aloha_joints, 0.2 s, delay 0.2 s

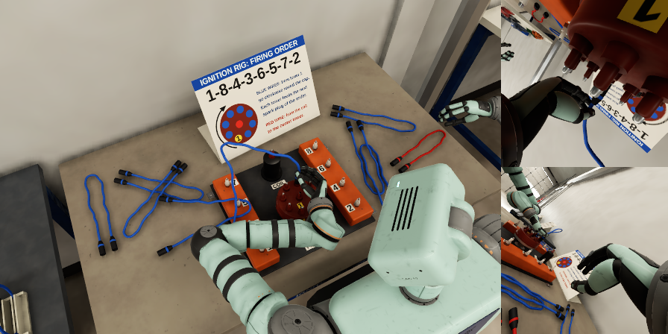R joints -7 76 27 82 -53 92 71, 410 -475 213, 37 58 -72, 35 63 69, 22, tips 13 22 105, 20 57 106, 5 57 105. L joints 78 31 -84 129 19 -113 28, 469 -21 174, 97 25 6, -26 94 21, 3, tips 13 -33 104, 19 -49 105, 5 -47 105. Torso joints 207. Base. Camera 2 338 1052, 52 -23 -83, -44 -90 -3
[1.367, 0.547, -1.463, 2.245, 0.331, -1.966, 0.484, 0.04, 0.013, -0.033, 0.104, 0.019, -0.049, 0.105, 0.005, -0.047, 0.105, -0.118, 1.334, 0.478, 1.425, -0.928, 1.611, 1.248, 0.27, 0.013, 0.022, 0.105, 0.020, 0.057, 0.106, 0.005, 0.057, 0.105, 0.207, 0.000, 0.000, 0.000]

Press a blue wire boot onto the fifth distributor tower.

[1.362, 0.547, -1.502, 2.224, 0.302, -1.948, 0.510, 0.00, 0.014, -0.048, 0.097, 0.019, -0.041, 0.102, 0.005, -0.041, 0.101, -0.112, 1.336, 0.472, 1.423, -0.928, 1.609, 1.250, 0.27, 0.013, 0.022, 0.105, 0.020, 0.056, 0.106, 0.005, 0.057, 0.105, 0.207, 0.000, 0.000, 0.000]
